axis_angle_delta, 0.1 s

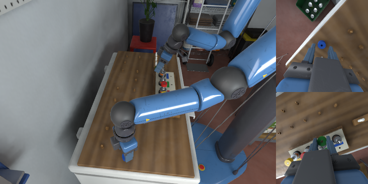R 488 -54 147, 34 -8 -94, -23 -97 0, 31. L 601 401 69, 0 1 -100, 56 -83 0, 45. Base. Camera 541 684 654, 5 -72 -69, -100 -10 2

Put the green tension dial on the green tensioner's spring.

right position: -2.8 1.5 0.2; rotation: 0.10 0.99 -0.07 0.3; gripper: 2.4
left position: 0.0 0.0 0.0
